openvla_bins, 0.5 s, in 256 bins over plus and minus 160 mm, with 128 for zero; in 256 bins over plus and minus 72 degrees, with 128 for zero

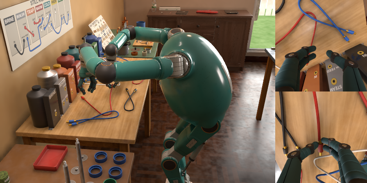R -162 -38 1747, -3 87 49, -100 -6 5, 7, tips 0 -15 145, 12 8 146, -12 11 147. L -277 -4 1534, -5 89 45, -65 31 -69, 27, tips 0 23 145, 12 -21 147, -12 -21 146. Base. Camera 821, -2 -89 -45

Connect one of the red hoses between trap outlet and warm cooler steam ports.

160 128 127 129 149 138 0 128 128 128 128 128 128 128 128 128 97 125 222 128 146 138 53 128 128 128 128 128 128 128 128 128 128 128 128
